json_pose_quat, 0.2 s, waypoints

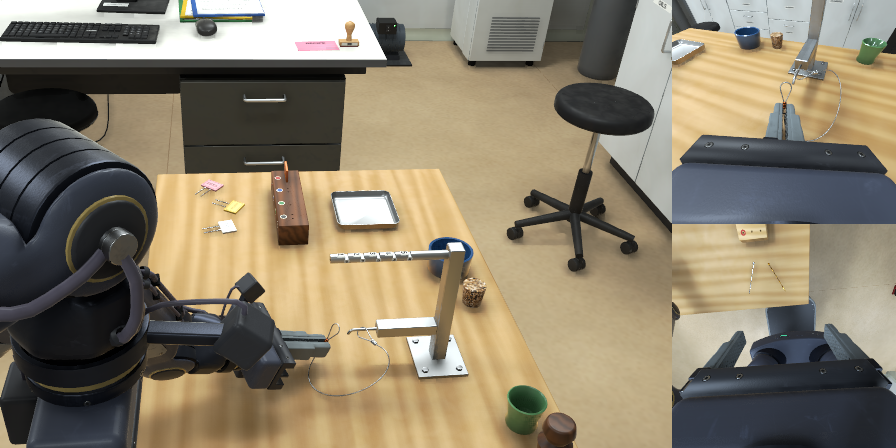R 375 43 318, 0 0 -100, 0 -100 0, 110. L 570 474 36, 86 33 -39, 31 -94 -10, 4. Camera 450 -271 742, 15 82 -56, 99 -14 6
{"right": {"position": [0.375, 0.043, 0.318], "rotation": [0.001, 1.000, 0.000, -0.001], "gripper": 0.110}, "left": {"position": [0.570, 0.474, 0.036], "rotation": [0.130, -0.827, -0.104, -0.536], "gripper": 0.004}}

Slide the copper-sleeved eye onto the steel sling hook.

{"right": {"rotation": [0.001, 1.000, 0.000, 0.000]}, "left": {"position": [0.573, 0.474, 0.036], "rotation": [0.149, -0.816, -0.082, -0.552], "gripper": 0.000}}
